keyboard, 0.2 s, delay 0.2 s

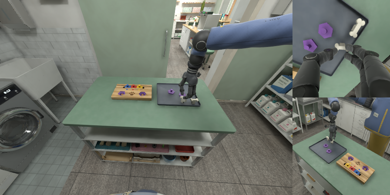R 275 474 562, -1 100 0, 38 1 -93, 20, tips 0 -22 177, 15 21 178, -15 21 178. Base. Camera 557, 0 67 75, 100 1 0

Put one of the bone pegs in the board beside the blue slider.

-
